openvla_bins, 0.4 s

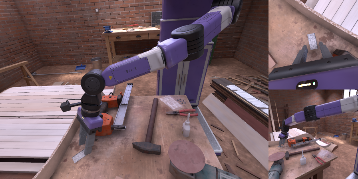R -188 217 497, -23 93 28, -66 -36 66, 43. Camera 465, -7 -85 -53

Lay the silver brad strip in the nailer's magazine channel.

125 141 132 128 128 128 100
